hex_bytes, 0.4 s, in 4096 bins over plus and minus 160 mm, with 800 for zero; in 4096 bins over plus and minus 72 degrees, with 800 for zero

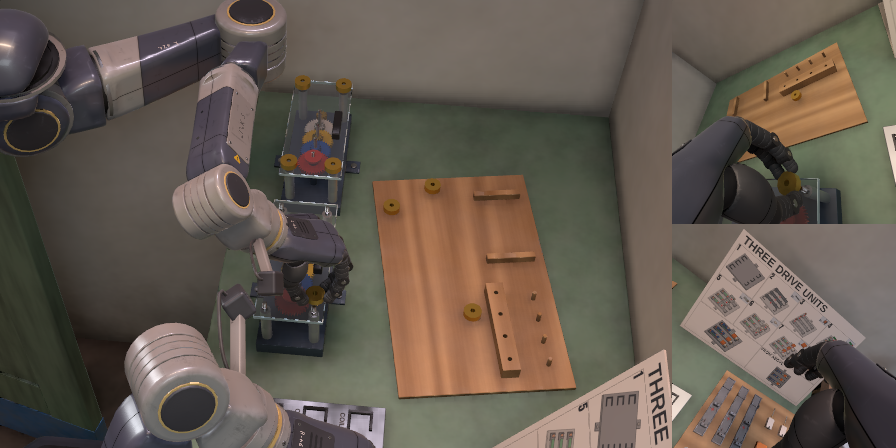R 4 861 395, 0 100 0, 100 0 -9, 96, tips 15 -12 123, 21 106 124, 4 106 125, -13 107 122, -28 104 102. L -14 1044 752, 0 100 -1, -92 -1 -39, 17, tips 15 -31 124, 24 -62 125, 6 -64 125, -10 -42 56, -22 -42 51. Base. Camera 1166, 1 77 64, 100 -1 0

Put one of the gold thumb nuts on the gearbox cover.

80080080080080080000080080080080080080080080080080080080080080080082782386E800800800F8E800800800800800800800800800800800800800800800800800800
